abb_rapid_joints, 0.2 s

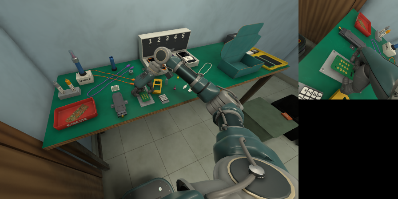R joints 53 45 -41 93 95 -89 -52, 519 -145 9, 0 0 -100, -1 100 0, 30, tips 16 16 107, 16 79 107, 6 43 74, -10 40 66, -22 39 60. Torso joints 537. Camera 126 -31 454, 60 -23 -76, -35 -94 0
MoveAbsJ [53.4,44.9,-41.0,93.4,95.3,-89.2,-52.4], vmax, fine, tool0;
g_MoveTo 30.4;
Set_thumb [15.7,15.6,107.0];
Set_index [16.0,78.7,107.2];
Set_middle [6.5,43.2,74.2];
Set_ring [-10.2,39.8,65.7];
Set_little [-21.7,39.3,59.7];
Set_torso [536.7];

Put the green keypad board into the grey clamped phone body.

g_MoveTo 23.3;
Set_thumb [16.7,20.6,106.0];
Set_index [17.0,73.7,107.2];
Set_middle [6.5,43.2,74.3];
Set_ring [-10.2,39.7,65.6];
Set_little [-21.1,39.3,59.0];
